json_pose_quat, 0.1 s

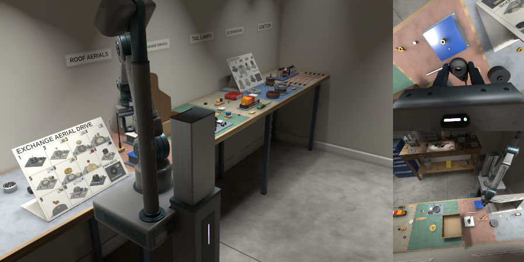R 410 -198 1027, 1 0 -100, 39 92 0, 41. Base. Camera -799 817 1637, 57 -73 -38, -79 -61 -2
{"arm": {"position": [0.410, -0.198, 1.027], "rotation": [0.003, 0.201, 0.980, -0.001], "gripper": 0.041}, "base": [0.000, 0.000, 0.000]}

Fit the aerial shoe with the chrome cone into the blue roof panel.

{"arm": {"position": [0.381, -0.213, 1.013], "rotation": [0.004, 0.186, 0.982, -0.001], "gripper": 0.031}}
